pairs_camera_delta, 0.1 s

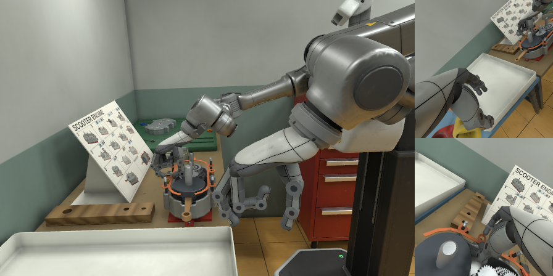R -116 120 880, -1 98 19, -100 -2 6, 8, tips 17 34 122, 18 69 124, 7 48 71, -11 45 63. L 78 116 428, 4 95 30, 97 4 -26, 58, tips 13 -14 134, 26 -88 135, 7 -88 135, -11 -44 71. Base. Camera 1243, -4 -95 -30

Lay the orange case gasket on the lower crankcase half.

R: position x=+0 y=+9 z=+3 rotation rx=+0.4 ry=-0.2 rz=+0.5 grip=-8 thumb thumb_x=+0 thumb_y=+5 thumb_z=-1 index index_x=+1 index_y=-5 index_z=-2 middle middle_x=+0 middle_y=+0 middle_z=+0 ring ring_x=+0 ring_y=+0 ring_z=+0 | L: position x=+0 y=+0 z=+0 grip=+1 thumb thumb_x=+0 thumb_y=+0 thumb_z=+0 index index_x=+0 index_y=+0 index_z=+0 middle middle_x=+0 middle_y=-1 middle_z=+0 ring ring_x=+0 ring_y=+0 ring_z=+0 | base forward=+0 left=+0 turn_left=+0.0
